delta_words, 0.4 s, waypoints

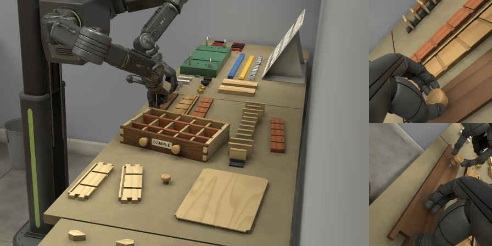R -84 695 1829, -1 100 -6, 23 6 97, 37, tips 13 14 104, 20 63 105, 5 64 105, -8 34 56, -18 33 50. L -44 672 1992, 0 100 -1, -97 0 23, 19, tips 13 -23 104, 20 -55 105, 5 -55 105, -8 -36 47, -19 -35 43. Base. Camera 720, 2 38 93, 100 -4 0

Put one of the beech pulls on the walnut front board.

R down 6 near 2 tipnear 1 open 4t500500500i501504502m500504502r499500500l500500500 L right 1 down 6 near 1 tipaway 0 close 15t504477491i498511496m500511495r500500500l500500500 B500500500
